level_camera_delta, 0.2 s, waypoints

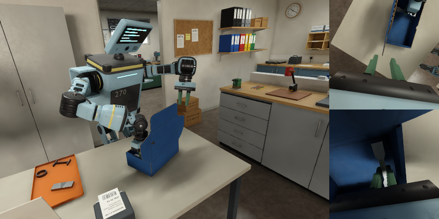R -139 556 760, -1 100 -1, -58 -1 -81, 14. L 91 315 931, -13 97 -20, -81 1 58, 35. Base. Camera 607, -2 35 94, 100 5 0

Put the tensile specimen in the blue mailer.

R498525499500500500487 L500500500 B500500500
